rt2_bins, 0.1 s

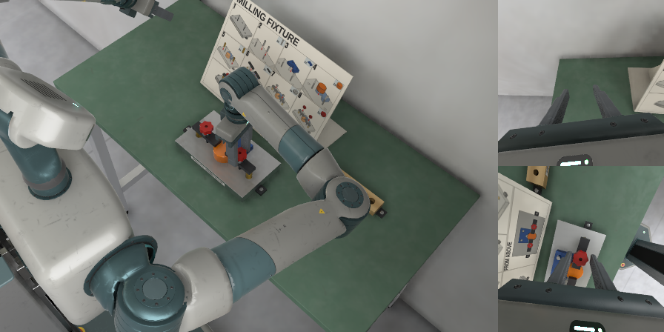R 500 75 945, 0 0 -100, -96 -28 0, 46. L 605 583 1003, 62 18 -77, 28 -96 0, 60. Camera 3 -549 2124, 35 41 -84, 78 -63 2

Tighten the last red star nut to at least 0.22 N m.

0 128 128 128 128 128 148 164 128 128 128 128 128 128 135
